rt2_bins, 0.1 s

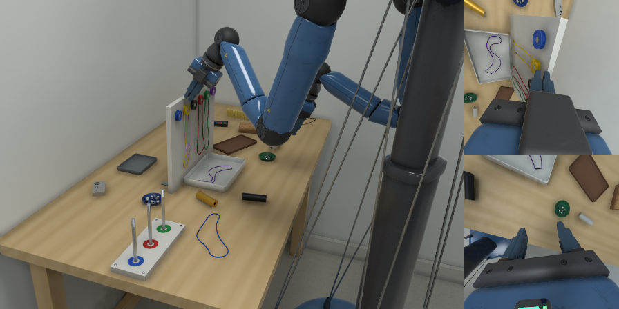R 386 -104 193, 35 12 -93, 82 -52 24, 60. L 549 219 323, 46 26 -85, 74 40 53, 6. Base. Camera -542 1046 756, 66 -62 -42, -67 -74 4

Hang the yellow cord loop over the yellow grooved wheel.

0 128 128 128 128 128 128 92 119 123 130 129 126 128 130 128 128 128
